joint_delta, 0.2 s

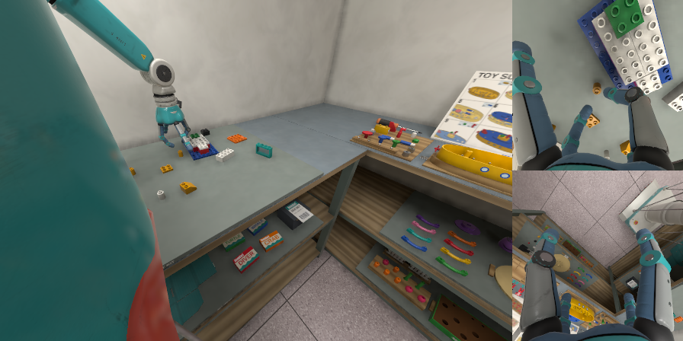R joints 77 75 -55 98 -81 103 132, 456 -360 351, 0 0 -100, 1 100 0, 126, tips 0 -73 123, 72 0 123, 0 72 123, -72 0 123. L joints 26 102 -73 87 -69 43 -7, 257 674 68, 1 1 -100, 99 13 1, 27, tips 0 20 123, 96 0 108, 0 -20 123, -94 0 110. Torso joints 515. Base. Head 52 34. Camera 131 69 327, 51 65 -57, 78 -62 0

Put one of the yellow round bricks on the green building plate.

Rt500500500i500500500m500500500r500500500 L492473496479493487499501t500500500i500500500m500500499r498500498 B500500500 E500500
